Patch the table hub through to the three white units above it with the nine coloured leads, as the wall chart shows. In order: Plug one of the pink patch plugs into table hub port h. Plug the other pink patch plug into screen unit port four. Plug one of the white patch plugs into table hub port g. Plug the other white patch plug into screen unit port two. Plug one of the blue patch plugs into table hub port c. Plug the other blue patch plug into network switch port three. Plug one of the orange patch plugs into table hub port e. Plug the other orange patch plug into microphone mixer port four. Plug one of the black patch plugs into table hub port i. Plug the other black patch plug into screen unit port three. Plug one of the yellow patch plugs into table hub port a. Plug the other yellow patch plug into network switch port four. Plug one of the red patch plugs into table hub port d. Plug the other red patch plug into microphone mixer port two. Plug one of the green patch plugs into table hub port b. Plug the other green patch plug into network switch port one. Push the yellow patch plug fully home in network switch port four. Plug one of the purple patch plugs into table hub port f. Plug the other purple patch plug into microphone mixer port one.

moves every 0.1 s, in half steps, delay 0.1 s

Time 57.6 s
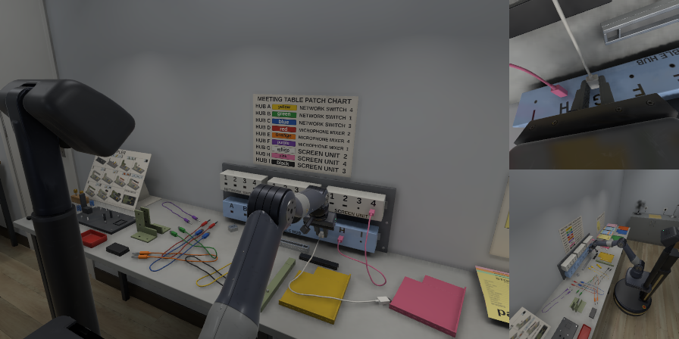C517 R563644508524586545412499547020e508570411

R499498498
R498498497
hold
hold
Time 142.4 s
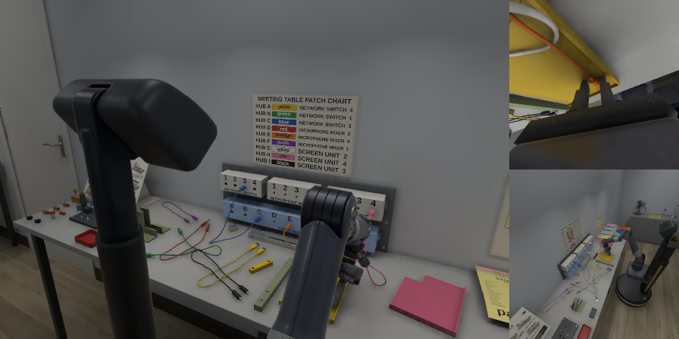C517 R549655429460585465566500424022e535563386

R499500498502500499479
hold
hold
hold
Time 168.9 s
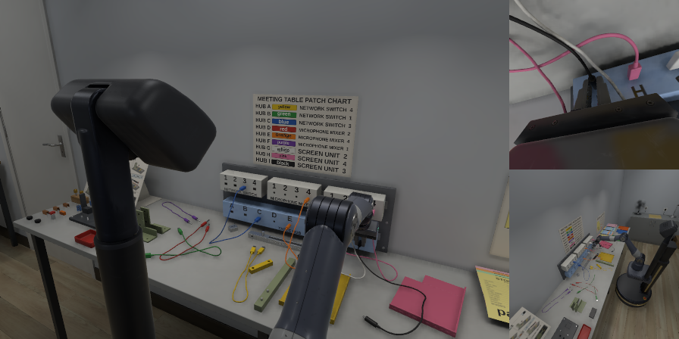C517 R594645492524586544412500547013e539571395

R499498498
hold
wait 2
R501498502500500500516
hold
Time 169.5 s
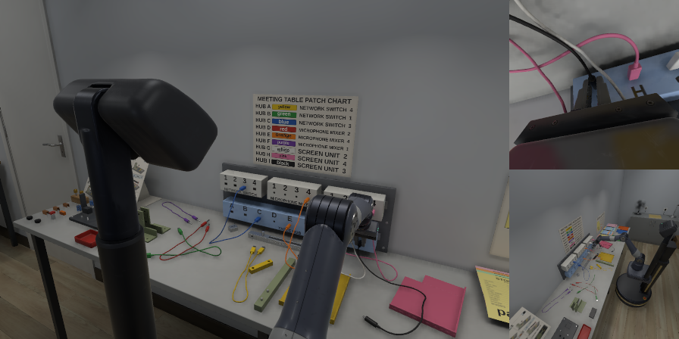C517 R594645492524586545412500547013e538571395

hold
R499498498
R498494497
R493476485
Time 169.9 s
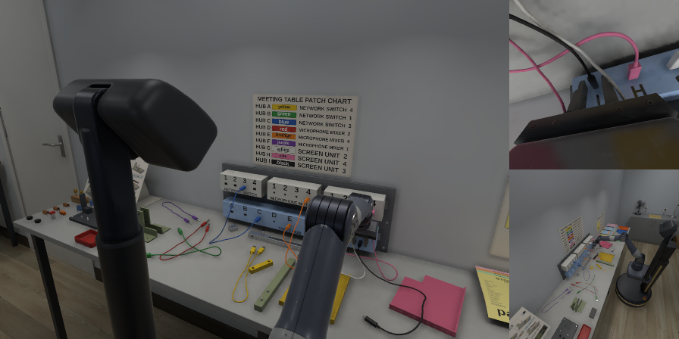C517 R594645492524586545412500547029e538571395

R487454471
R478432452500498500500
R471424441
R466416429498496501500
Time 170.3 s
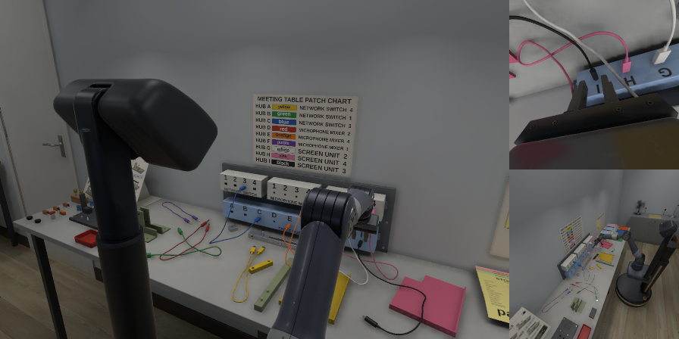C517 R589632483524586546411500547029e533561385

R467416422498492501500
R471424414500478500500
R478438410500466500500
R490462417500456500500
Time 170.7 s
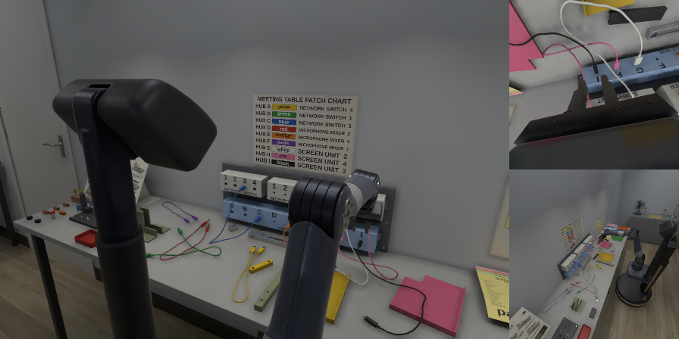C517 R583615465517586549406500533029e525551368

R499486428500448500500
R502506431500446500500
R501518429500446500500
R497532427500450500500
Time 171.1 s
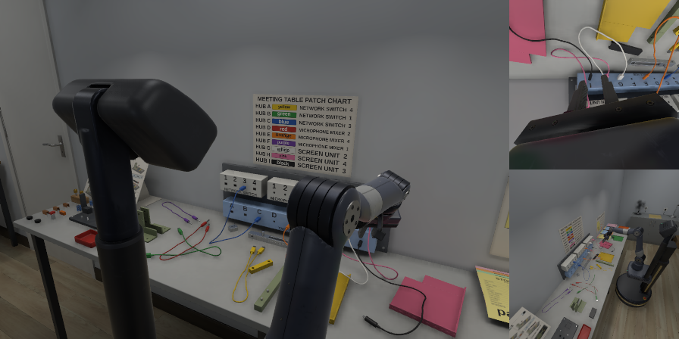C517 R582615452499585552400500499029e525549361

R493544427500456500500
R489554427500462500500
R488558430500468500500
R487560433499470498500
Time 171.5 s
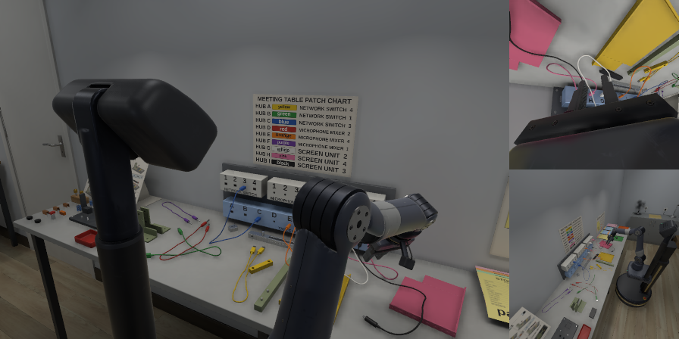C517 R580626434481585550406500465029e528549356

R488558435499472498500
R487560433498472501500
R487558436498472501500
R488548446500476500500
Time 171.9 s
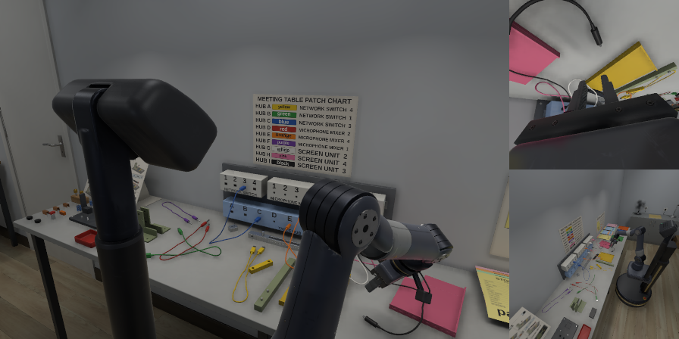C517 R577638422472585545414500448029e530549355

R492534460500482500500
R495520477
hold
hold
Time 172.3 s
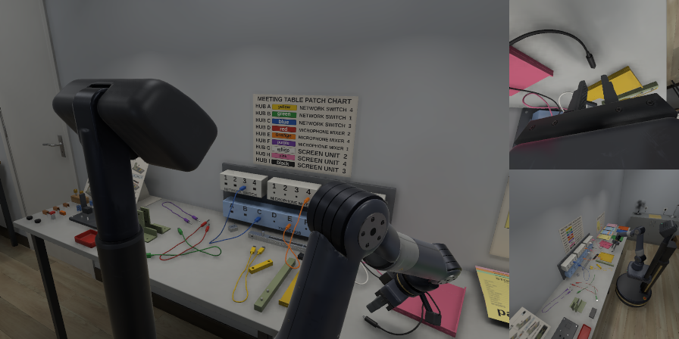C517 R576644414467585542420500439029e533550355

hold
hold
hold
R500500500
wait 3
R497524499500498500500
R496548500499496498500
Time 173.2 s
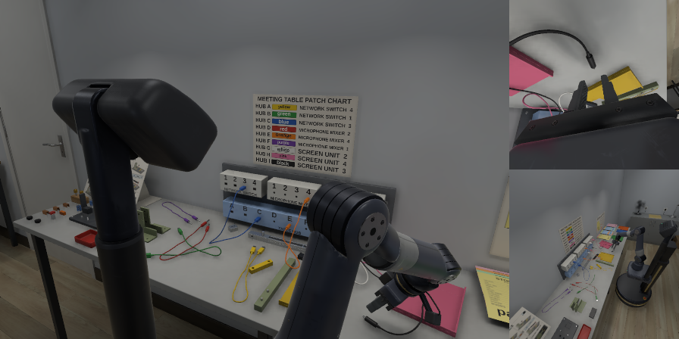C517 R576646415467585542421500439029e533550355

R498552501
R497544499502498499500
R499534498
R499522498500500500500
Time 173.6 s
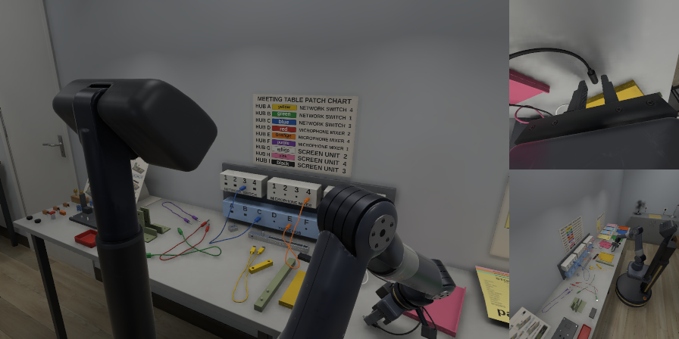C517 R575656415467585542422500438029e538552358

R500510500
hold
R500502500
R500502500500500500471
hold
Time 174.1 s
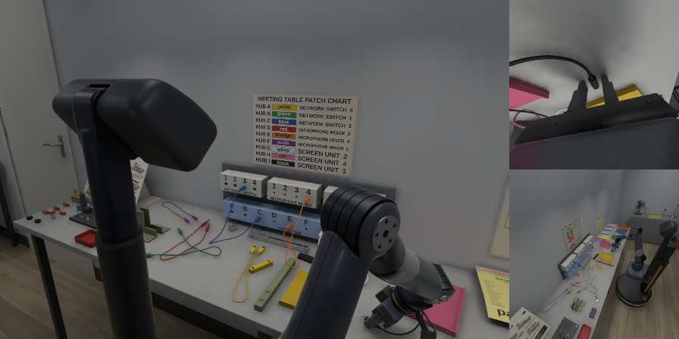C517 R575658415467585542422500438029e539553358

hold
hold
hold
hold
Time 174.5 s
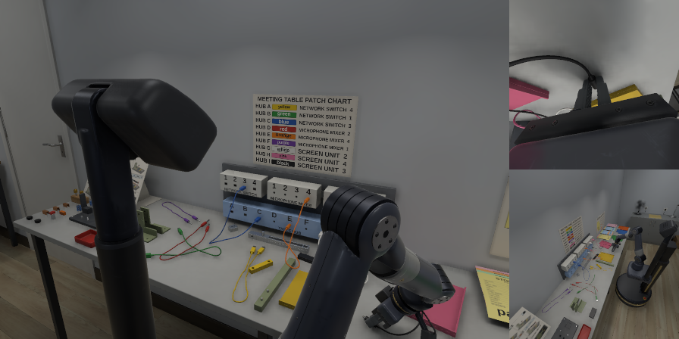C517 R575658415467585541422500438013e539553358

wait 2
R502474499
R504444495500504500500
R505424497500506500500
R504418507500508500500
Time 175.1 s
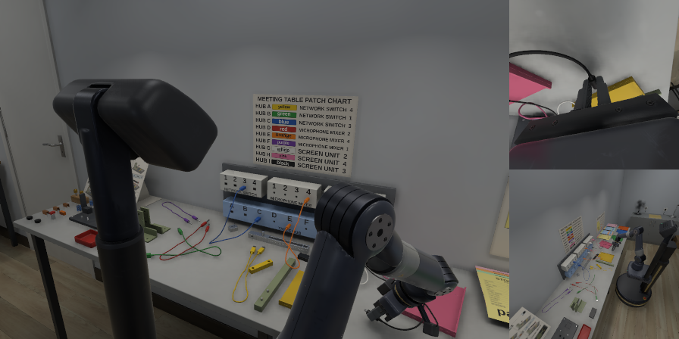C517 R576650414468585542421500439013e536551357

R502412522500512500500
R500408538500516500500
R499408548500520500500
R500414554503522501500
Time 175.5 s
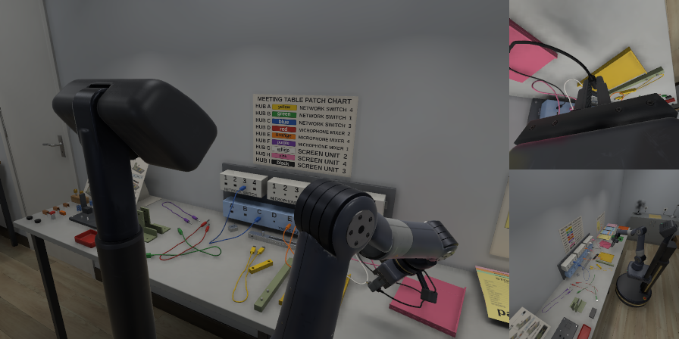C517 R576628422473585545414500449013e526547352

R501418563503526501500
R500426570501532502500
R501440582500538500500
R503452590502542499500
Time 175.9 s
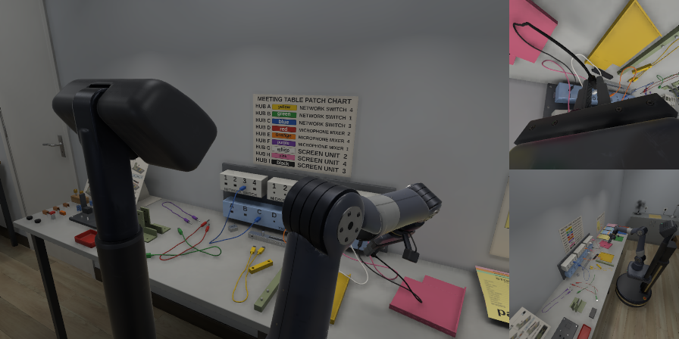C517 R577612437485585550404500471013e522547354

R504470596503546501500
R506484599503550501500
R506494599502550499500
R505498597502550499500
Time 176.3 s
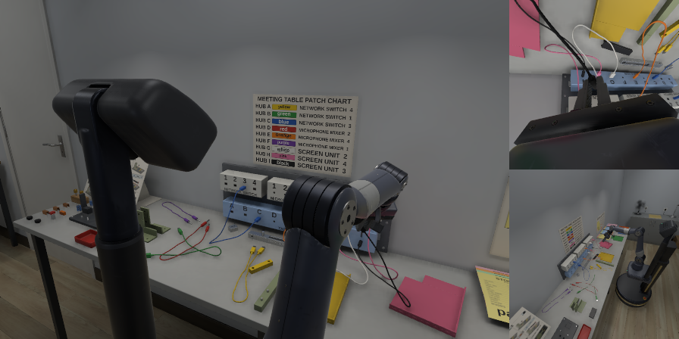C517 R578608459504585552400500507013e524549362

R506498599503550501500
R507498596503548501500
R512504584501538502500
R514512573501528502500
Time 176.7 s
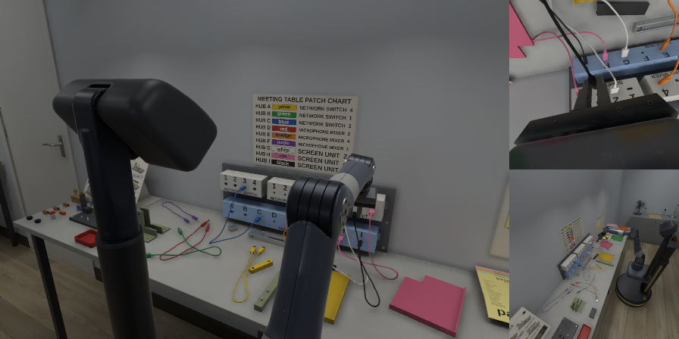C517 R580608477520585549407500537013e526553373

R517518555502516499500
R517518539
R510510520
hold
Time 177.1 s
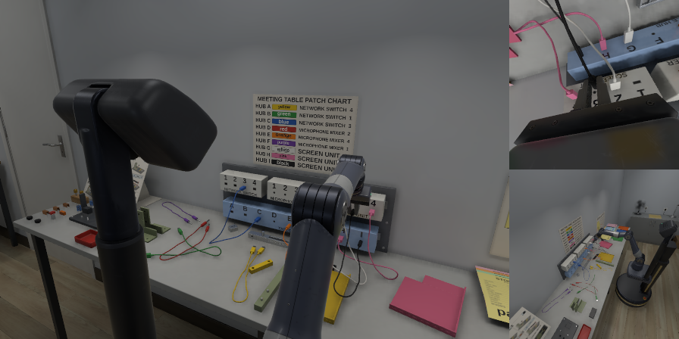C517 R583612489525585547411500546013e530561386

R501498497
hold
hold
R499498498500502500500
R502496499498502501500
